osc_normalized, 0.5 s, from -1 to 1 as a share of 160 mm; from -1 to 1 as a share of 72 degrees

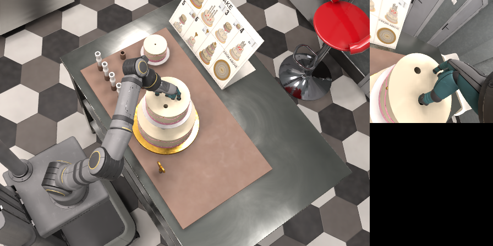R 519 45 257, 3 -2 -100, 72 -69 3, 42, tips 13 2 104, 13 75 105, 6 38 52. Base. Camera 129 -463 1570, 27 28 -92, 83 -54 8

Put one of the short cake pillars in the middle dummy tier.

[-0.015, 0.023, 0.145, 0.013, -0.005, 0.003, -0.16, 0.001, -0.026, -0.001, 0.001, 0.029, 0.000, 0.000, -0.004, 0.040, 0.000, 0.000, 0.000]
